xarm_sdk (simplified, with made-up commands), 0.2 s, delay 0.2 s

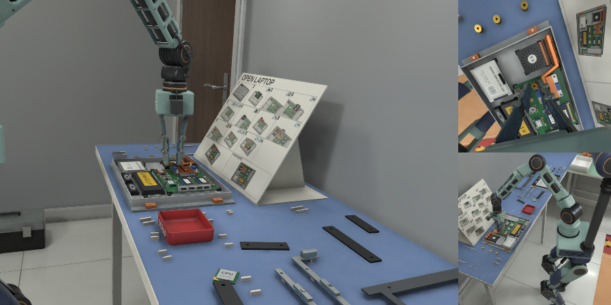R 519 -72 44, 0 0 -100, 90 -43 0, 21. Base. Camera -89 -987 329, 65 73 -23, 76 -65 7
arm.set_servo_cartesian([518.6, -71.8, 43.6, 179.7, -0.1, 64.4])
arm.set_gripper_position(127)
base.move(0.0, 0.0, 0.0)

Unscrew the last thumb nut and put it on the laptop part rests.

arm.set_servo_cartesian([518.3, -71.7, 43.6, 179.8, -0.2, 9.0])
base.move(-0.1, -0.1, 0.0)
